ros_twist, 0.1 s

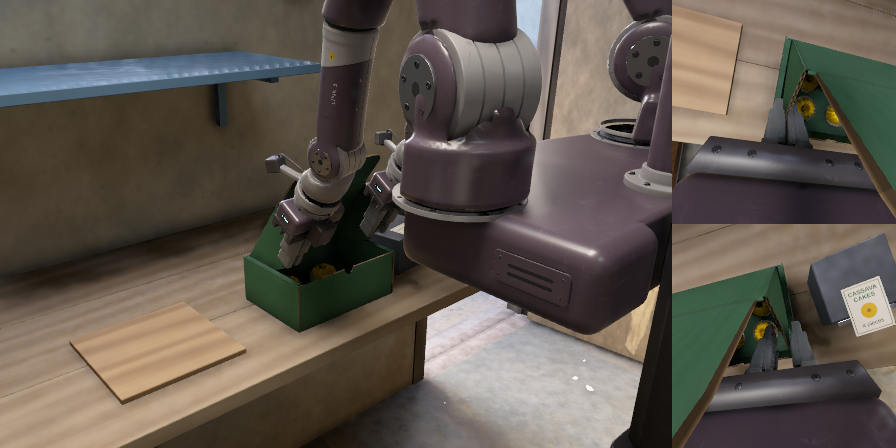R 457 -81 127, 51 1 -86, -1 -100 -2, 22. L 453 110 122, 51 0 -86, 4 -100 2, 6. Base. Camera -309 658 538, 71 -60 -36, -64 -76 0

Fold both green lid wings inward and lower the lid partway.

right_twist: {linear: {x: -0.018, y: 0.003, z: 0.031}, angular: {x: 0.00, y: 0.00, z: 0.00}}
right_gripper: {position: 0.022}
left_twist: {linear: {x: 0.000, y: 0.000, z: 0.000}, angular: {x: 0.00, y: 0.00, z: 0.00}}
left_gripper: {position: 0.000}
cmd_vel: {linear: {x: 0.000, y: 0.000}, angular: {z: 0.00}}
